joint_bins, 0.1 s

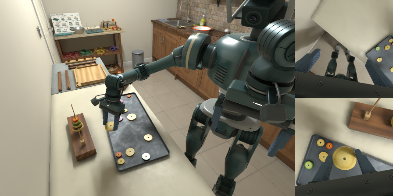R joints 20 57 -10 105 -122 93 16, 463 -407 144, 28 2 -96, 5 -100 0, 55. L joints 122 21 -100 80 -61 97 -122, 474 81 404, 0 0 -100, 0 -100 0, 110. Torso joints 494. Base. Camera 807 68 690, -65 -49 -57, -60 80 0

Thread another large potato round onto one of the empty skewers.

145 122 124 108 124 132 117 123 128 128 128 128 128 128 128 255 128 128 128 128
